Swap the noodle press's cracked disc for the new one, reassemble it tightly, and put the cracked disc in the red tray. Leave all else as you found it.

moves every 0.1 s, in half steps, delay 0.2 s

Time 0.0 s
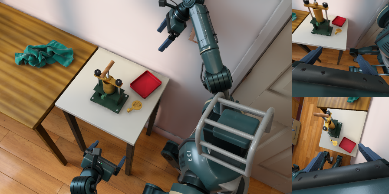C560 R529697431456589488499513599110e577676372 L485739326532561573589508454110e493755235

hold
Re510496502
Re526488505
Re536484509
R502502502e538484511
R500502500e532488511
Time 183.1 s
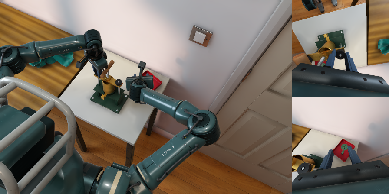C560 R515734413511563577599483500046e556667322 L464739414500600500438500578028e394687389

L498500500502538500500
L498500500500530500500
hold
hold
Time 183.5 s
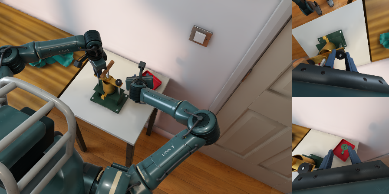C560 R515734413511563577599483500046e556667322 L464739414500600501451499587029e393687389

L500500500500504500510
L500500500500500500500
L500500500500470500500
L500500500500436500500
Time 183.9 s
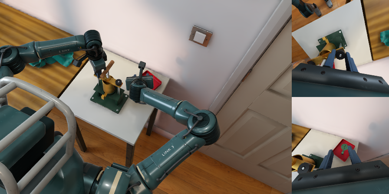C560 R515734413511563577599483500046e556667322 L464739414500600500453500588035e393687389

L500500500500420500500
L500500500500418500500
L500500500500418500500
L500500500500416500500
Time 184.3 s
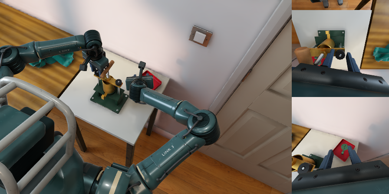C560 R515734413511563577599483500046e556667322 L464739414500600501418499557038e393687389

L500500500500416500500
L500500500500422498462
L500500500500448498500
L500500500
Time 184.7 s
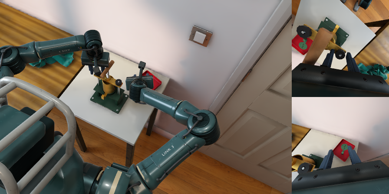C560 R515734413511563577599483500046e556667322 L464739414499600501400500498038e394688389

L500500500500520502500
L500500500500550500500
L500500498500564500500
L500500498500564500500
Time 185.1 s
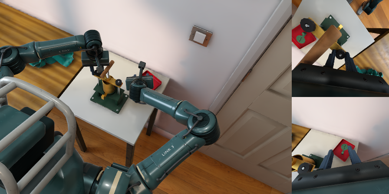C560 R515734413511563577599483500046e556667322 L464739414500600501400500494029e394688389

L500500500500542500500
hold
hold
L500500502500504500518
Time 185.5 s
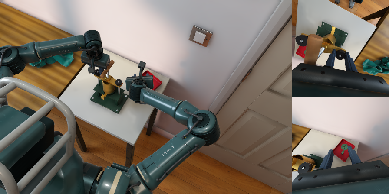C560 R515734413511563577599483500046e556667322 L464739414500600500404500528028e393688389

hold
hold
hold
L500496500
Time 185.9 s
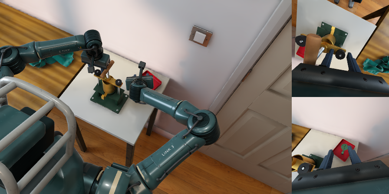C560 R515734413511563577599483500046e556667322 L464739414500600500404500529046e394688389

L498480500
L498464502504500498500
L494456510514500494500
L488458520522500489500
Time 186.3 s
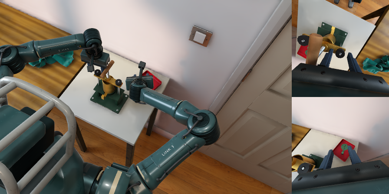C560 R515734413511563577599483500046e556667322 L464736414500600501404500530046e393687389

L483472524528500485500
L481484526530500483500
L481488528530500483500
L483488526532500483500
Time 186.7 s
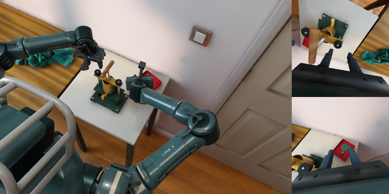C560 R515734413511563577599483500046e556667322 L461728418509598518405503530046e386683389

L483488526532500483500
L483488526530500483500
L483488526530500483500
L481488524532498485500
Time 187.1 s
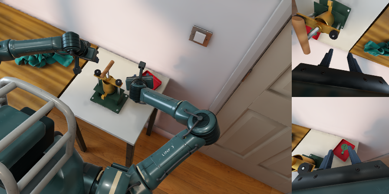C560 R515734413511563577599483500046e556667322 L457726424521589540405508532046e374684388

L481486524532498485500
L483486524530500483500
L485486522526502485500
L486488516522500487500
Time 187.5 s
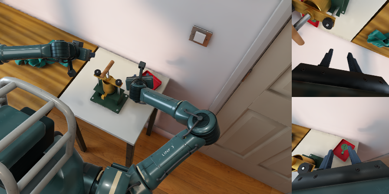C560 R515734413511563577599483500046e556667322 L453723430531574560407512533046e363686386

L492494508514500494500e482504494
Le492496496
hold
hold
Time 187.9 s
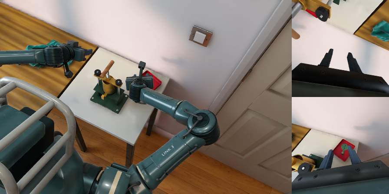C560 R515734413511563577599483500046e556667322 L451721433536563569408514536046e357688383

hold
hold
hold
hold
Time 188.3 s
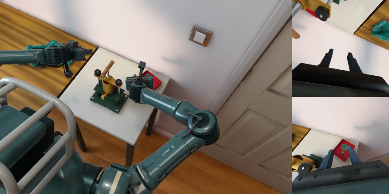C560 R515734413511563577599483500046e556667322 L451721433536563569408514536046e357688383

hold
hold
hold
hold
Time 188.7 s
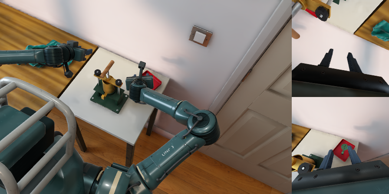C560 R515734413511563577599483500046e556667322 L451721433536563569408514536046e357688383

done
